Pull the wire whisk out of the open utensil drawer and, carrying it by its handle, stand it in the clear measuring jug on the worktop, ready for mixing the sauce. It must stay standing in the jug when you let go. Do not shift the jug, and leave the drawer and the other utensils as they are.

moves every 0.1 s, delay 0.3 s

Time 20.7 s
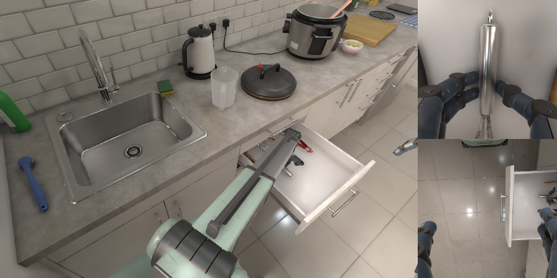C548 R635608324500600500442500582126t500425646i512574647m488574647e621557305 L597733418508599512415513449017t500517646i512483647m488483647e578665391

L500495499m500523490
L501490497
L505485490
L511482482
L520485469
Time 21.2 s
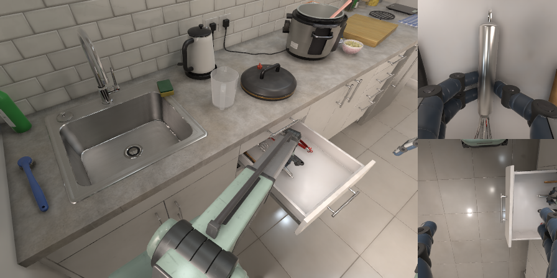C548 R635608324500600500442500582126t500425646i512574647m488574647e621557305 L597733418508599512415513449014t500514644i512483646m488484646e578665391

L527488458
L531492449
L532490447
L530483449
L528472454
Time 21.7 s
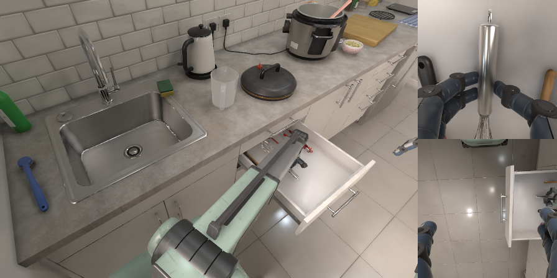C548 R635608324500600500442500582126t500425646i512574647m488574647e621557305 L602728409508599512415513449014t500514644i512483646m488484646e582660383

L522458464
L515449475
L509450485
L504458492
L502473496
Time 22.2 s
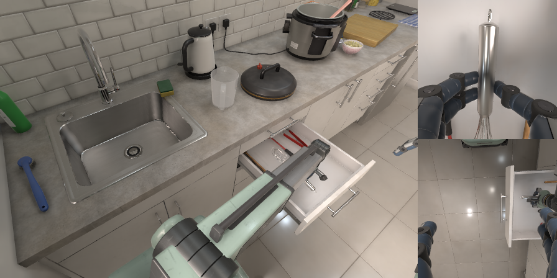C548 R635608324500600500442500582126t500425646i512574647m488574647e621557305 L612722392508599512415513449014t500514644i512484646m488484646e591653366

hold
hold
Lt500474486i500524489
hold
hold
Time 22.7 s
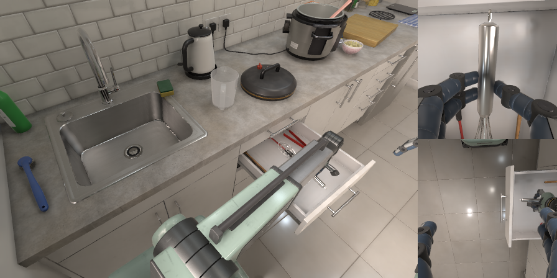C548 R635608324500600500442500582126t500425646i512574647m488574647e621557305 L616706386508599512415513449014t500514644i512484646m488484646e592640362

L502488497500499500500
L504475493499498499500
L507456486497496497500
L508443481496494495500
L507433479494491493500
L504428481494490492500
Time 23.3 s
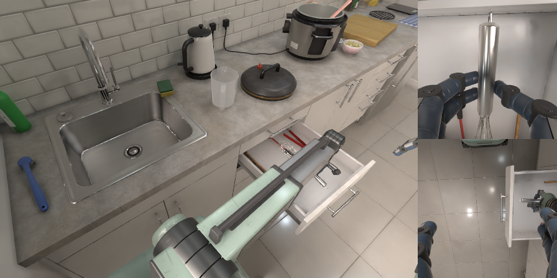C548 R635608324500600500442500582126t500425646i512574647m488574647e621557305 L616703386508599512415513448014t500514644i512484646m488484646e593638362

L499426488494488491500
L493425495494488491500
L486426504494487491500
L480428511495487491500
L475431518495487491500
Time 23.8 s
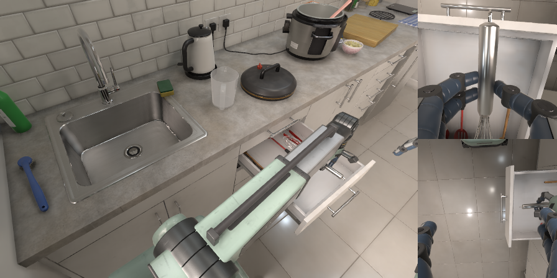C548 R635608324500600500442500582126t500425646i512574647m488574647e621557305 L618678379516598506423517438014t500514644i512484646m488484646e590617358

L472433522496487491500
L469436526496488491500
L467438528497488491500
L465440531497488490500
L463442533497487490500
